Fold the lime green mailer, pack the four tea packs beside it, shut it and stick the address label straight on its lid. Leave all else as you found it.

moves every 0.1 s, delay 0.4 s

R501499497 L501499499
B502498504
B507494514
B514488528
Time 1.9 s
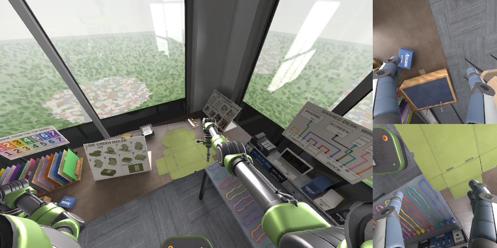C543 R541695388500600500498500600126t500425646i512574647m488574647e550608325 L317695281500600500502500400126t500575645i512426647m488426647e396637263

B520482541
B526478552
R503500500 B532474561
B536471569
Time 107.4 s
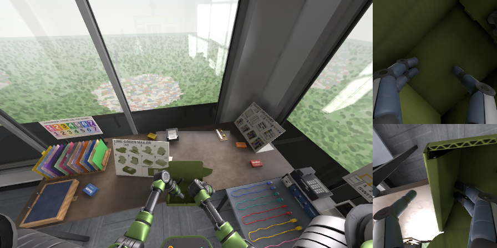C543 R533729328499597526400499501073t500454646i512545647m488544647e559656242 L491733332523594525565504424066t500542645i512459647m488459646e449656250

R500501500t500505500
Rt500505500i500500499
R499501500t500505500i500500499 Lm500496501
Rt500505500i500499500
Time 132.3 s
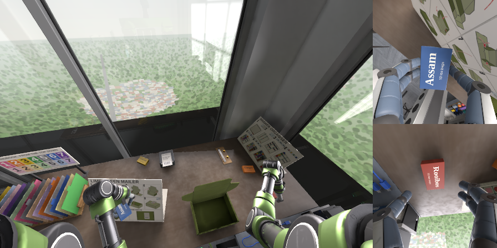C543 R645717325529596504486500599093t500444646i512555647m488554646e576651270 L426683294482596477570528566050t500533645i512466647m488466647e456654220

L571489499505510498500
L572491497506510497500
L572493495506510497500
L572496493507510496500
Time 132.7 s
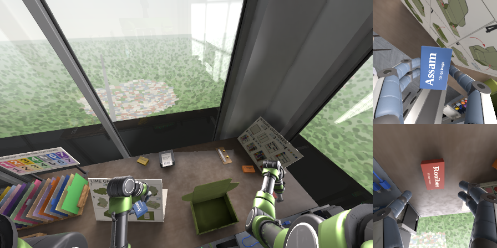C543 R645717325529596504486500599093t500444646i512555647m488554646e577651270 L451678296479596480576529558050t500533645i512467647m488466647e446653217

L572499491507510495500
L572502490508510494500
L571506490508510494500
L571510490509509494500
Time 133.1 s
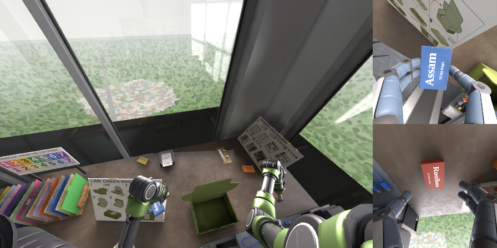C543 R645717325529596504486500599093t500444646i512555647m488554646e577651270 L471675295478597488582525552050t500533645i512467647m488466647e438654221

L569516491510509494500
L568521493510509494500
L566528496511509494500
L563534500511509495500
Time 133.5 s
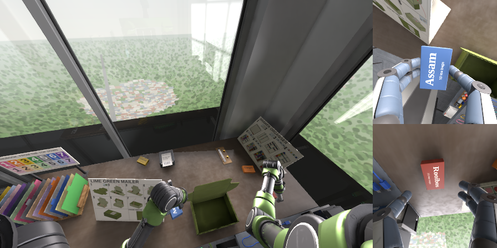C543 R645717325529596504486500599093t500444646i512555647m488554646e576651270 L493676292482598498588517544050t500534645i512467647m488466647e435655229

L558541503510509495500
L551548507508510496500
L542555509504510496500
L531562511498509496500
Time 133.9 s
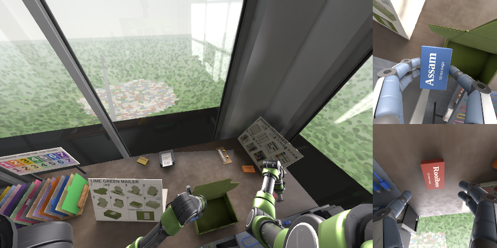C543 R645717325529596504486500599093t500444646i512555647m488554646e576651270 L517684291488599512593507536050t500534645i512467647m488466647e437656235

L520555509496507496500
L510537506496504497500
hold
hold
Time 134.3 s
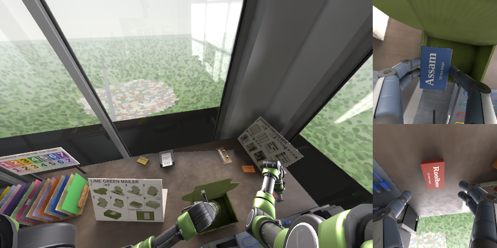C543 R645717325529596504486500599093t500444646i512555647m488554646e576651270 L531698293493598519596502527050t500534645i512467647m488466647e442656239

hold
hold
R500508498t500504500i500496500m500495500 L499513500
R501517498t500505500i500495500m500494500 L499527501
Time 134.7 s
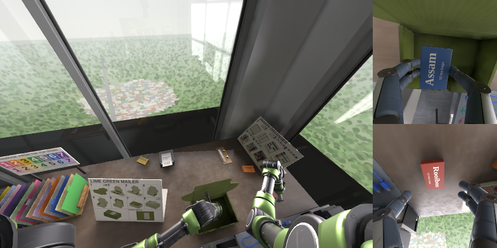C543 R645717324529596504486500599093t500444646i512555647m488554646e576651270 L535710295496599515597500523050t500534645i512467647m488466647e444656240

R501524498i500495500m500494500 L499538501
R501526498500499500500t500505500i500495500m500494500 L499541500
R501527499t500505500i500495500m500494500 L499540500
R501527499t500505500i500495500m500494500 L499536499
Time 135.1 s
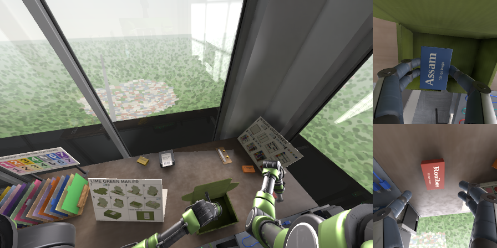C543 R645718324529596504486500599090t500446646i512553647m488552646e577651270 L535712295496599515597500523050t500534645i512467647m488466647e444656240

R500524499t500505500i500495500m500495500 L499530499
R499520499t500505500i500495500m500495500 L499523499
R499512499t500505500i500495500m500495500 L499515499
Rt500505500i500495500m500495500
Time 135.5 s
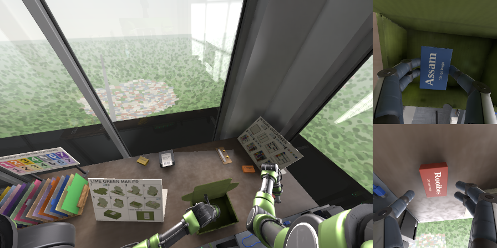C543 R646727324529596504485500599077t500452646i512547646m488545646e578649272 L535725295496599515597500523050t500534645i512467647m488466647e446656240

Rt500505500i500495500m500495500
Rt500505500i500495500m500495500
Rt500505500i500495500m500495500
Rt500505500i500495500m500495500
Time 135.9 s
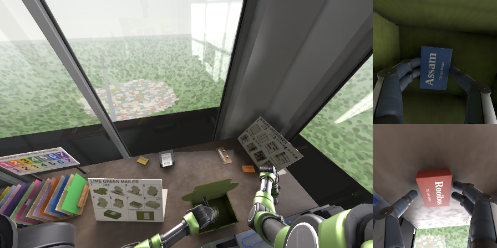C543 R646733324529596504485500599066t500457646i512541646m488539646e579649274 L535732295496599515597500523050t500534645i512467647m488466647e447656241

Rt500505500i500495500m500495500
Rt500500499i500495500m500501500
Rt500499500i500495500m500501500
Ri500495500
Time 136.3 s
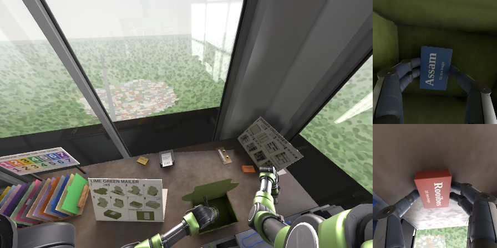C543 R646733324529596505485500599056t500463646i512538646m488534646e580649274 L535732296496599515597500523050t500533645i512467647m488466647e447656241

Ri500495500
Ri500495500
Ri500495500 Lt500496499i500504499m500504499
Lt500501500i500501500m500501500
Rt500503500i500499500m500498500 Lt500502500i500498500m500498500
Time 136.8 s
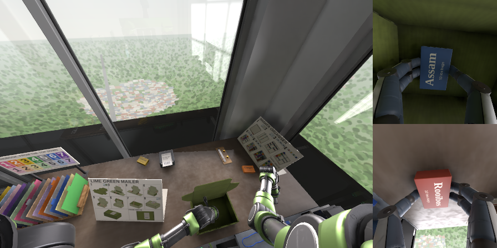C543 R646733324528596505485499599054t500463646i512535646m488534647e580649274 L535732296496599515597500523050t500533645i512467647m488466647e447656241

Rt500507499i500496500m500496500 Lt500502500i500497500m500497500
Rt500510498i500494499m500493499 Lt500503500i500496500m500496500
Ri500493499 Lt500508500i500492500m500492500
Rt500509499i500491499m500492499 Lt500516500i500485500m500485500
Rt500508499 Lt500517500i500484500m500484500
Li500488500m500488500
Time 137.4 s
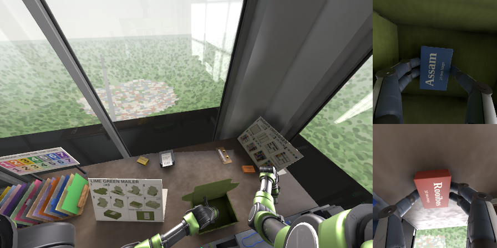C543 R646733324528596505485499599051t500465645i512533646m488533647e580649274 L535733295496599515597500523056t500536645i512464646m488464647e447656241

hold
hold
hold
hold
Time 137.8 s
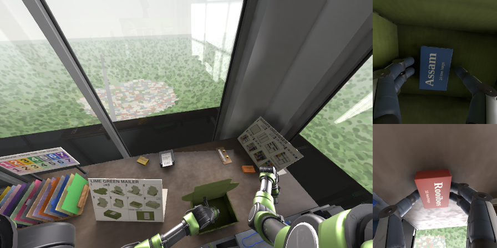C543 R646733324528596505485499599050t500466645i512533646m488533647e580649274 L535733295496599515597500523089t500554646i512448647m488448647e447656241

hold
R499494499 L500487499
R499482499499498500500 L500465499
R494467497500490501500 L500445499
R484455494500479502500 L499433498
R471450488500471503500 L498428497502500500500
R458451483500469503500 L497427496506500500500
